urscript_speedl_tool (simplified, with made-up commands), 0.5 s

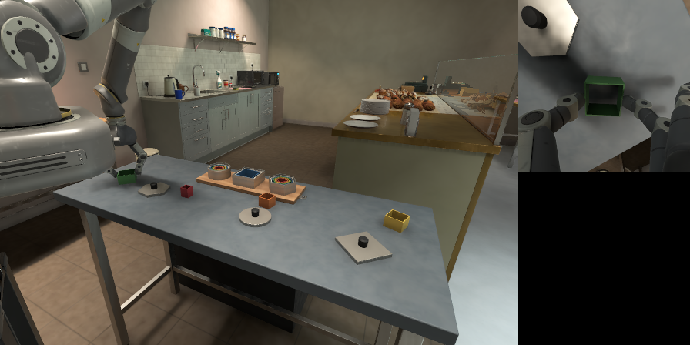R -498 372 929, 0 100 0, -95 0 -32, 55, tips 0 -40 176, 30 116 164, 0 38 178, -30 120 161. Base. Camera 1271, 0 38 93, 100 0 0

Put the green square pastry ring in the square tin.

speedl(in_tool([0.042, -0.108, -0.137, 0.00, 0.00, 0.22]), a=5)
rq_move(188)
set_thumb([0.000, 0.000, 0.000])
set_index([0.000, -0.002, 0.001])
set_middle([0.000, 0.000, 0.000])
set_ring([0.000, -0.005, 0.004])
set_base([0.000, 0.000, 0.000])
